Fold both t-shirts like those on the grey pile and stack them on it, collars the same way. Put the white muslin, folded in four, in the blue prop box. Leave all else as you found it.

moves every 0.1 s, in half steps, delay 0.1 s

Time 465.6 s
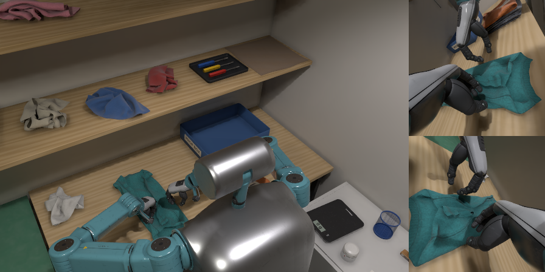C540 R483808503500600500405500531023t515528624i521566626m504566625e572748525 L455808483500600500469500405022t515472625i521435626m504434626e409746400

R522520450500508500500 L530518467500478500500
R523522448500508500500 L533522466500476500500
R523520448500506500500e496526488 L535522468500478500500
R522518455500506500500e495522490 L531518470500480500500
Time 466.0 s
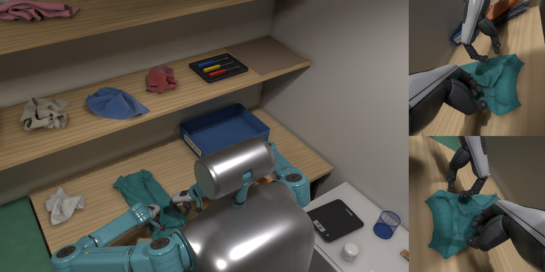C540 R487812493500600500407500536023t515528624i521566626m504566625e572754523 L462812476500600500484500401022t515472625i521435626m504434626e410753397

R517516461500506500500e495520490 L524514473500482500500
R509508478 L515508484
R504502490
L502502501500500500500
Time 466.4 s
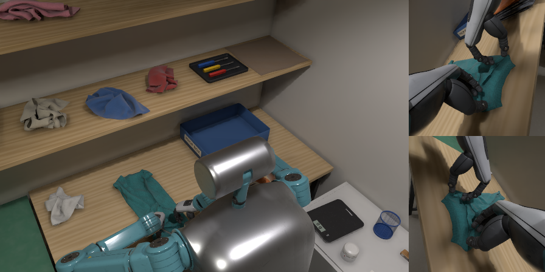C540 R491815485500600500408500540023t515528624i521566626m504566625e571758520 L467815471500600500497500400022t515472625i521435626m504434626e413758396

hold
hold
hold
R499504502 L498504499
R499512502 L498510499
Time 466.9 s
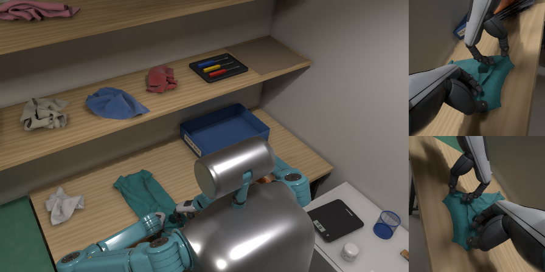C540 R491815485500600500408500540023t515528624i521566626m504566625e571758520 L467815471500600500497500400022t515472625i521435626m504434626e413758396

R500518500 L500516500
R501520498 L502520501
R501520498 L500520500
R500520500 L498520499
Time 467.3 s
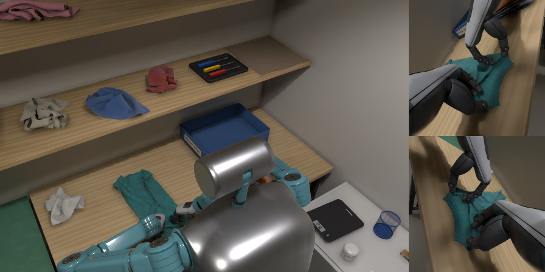C540 R491818485500600500408500540023t515528624i521566626m504566625e572760520 L467818471500600500497500400022t515472625i521435626m504434626e413759396

R499518502 L500518500
R500514500 L500520500
R503514499 L500518500
R503510499 L499512497i500498500
